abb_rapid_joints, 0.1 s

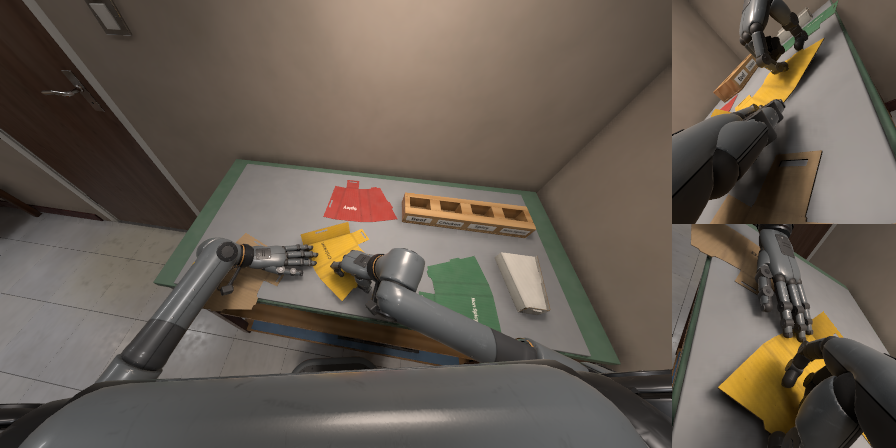R joints -1 45 -51 133 14 -59 19, 364 -58 25, 0 -1 -100, 69 72 0, 27, tips 17 17 108, 27 77 109, 6 43 75, -13 40 66. L joints -6 34 -18 113 71 -65 -61, 421 141 -25, 7 -21 -98, -21 95 -22, 29, tips 58 -103 74, 33 -143 96, 6 -153 101, -22 -145 97. Torso joints 666. Base. Camera 120 -4 631, 59 -2 -81, -4 -100 0
T_ROB_R: MoveAbsJ [-1.2,45.1,-51.0,133.4,14.2,-59.2,18.7], vmax, fine, tool0;
T_ROB_R: g_MoveTo 27.0;
T_ROB_R: Set_thumb [17.2,16.6,107.7];
T_ROB_R: Set_index [26.7,76.8,109.0];
T_ROB_R: Set_middle [5.6,43.5,74.6];
T_ROB_R: Set_ring [-13.1,40.4,66.5];
T_ROB_L: MoveAbsJ [-6.2,33.6,-17.9,112.8,70.9,-64.6,-60.6], vmax, fine, tool0;
T_ROB_L: g_MoveTo 28.6;
T_ROB_L: Set_thumb [57.8,-103.0,74.0];
T_ROB_L: Set_index [33.4,-143.0,96.0];
T_ROB_L: Set_middle [5.6,-153.3,101.0];
T_ROB_L: Set_ring [-21.9,-144.7,96.8];
Set_torso [666.0];
Set_base [0.0,0.0,0.0];

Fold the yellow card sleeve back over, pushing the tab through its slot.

T_ROB_R: MoveAbsJ [5.6,41.5,-51.1,133.3,18.7,-71.5,21.4], vmax, fine, tool0;
T_ROB_R: g_MoveTo 25.1;
T_ROB_R: Set_thumb [17.9,18.4,107.5];
T_ROB_R: Set_index [26.6,76.4,108.7];
T_ROB_R: Set_middle [5.6,43.7,74.4];
T_ROB_R: Set_ring [-13.3,40.2,65.7];
T_ROB_L: MoveAbsJ [-4.8,33.9,-20.2,111.8,67.0,-65.6,-57.6], vmax, fine, tool0;
T_ROB_L: g_MoveTo 13.3;
T_ROB_L: Set_index [33.3,-142.5,96.3];
T_ROB_L: Set_middle [5.6,-130.5,120.5];
T_ROB_L: Set_ring [-22.0,-143.8,97.7];
